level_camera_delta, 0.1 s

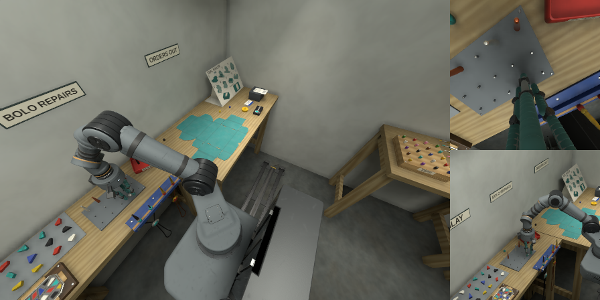R -488 725 336, 0 100 0, 34 0 94, 28. Base. Camera 1597, 0 75 66, 100 0 0

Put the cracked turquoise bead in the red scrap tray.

R514475492500500500500 B500500500
